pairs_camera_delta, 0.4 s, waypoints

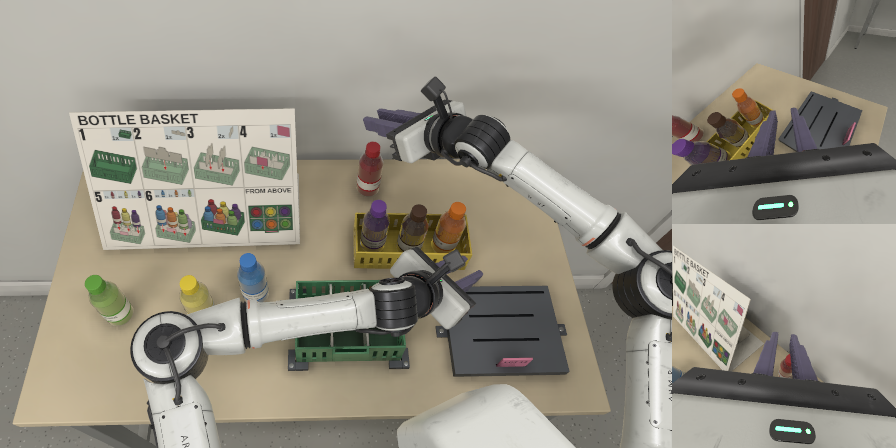R 76 -191 968, -52 -28 80, 79 -51 33, 22. L 233 82 937, 59 -12 80, 64 66 -38, 26. Base. Camera 1812, 3 -52 -85

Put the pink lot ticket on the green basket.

R: position x=+0 y=+0 z=+0 | L: position x=+58 y=+100 z=-17 rotation rx=-0.8 ry=+13.7 rz=+20.8
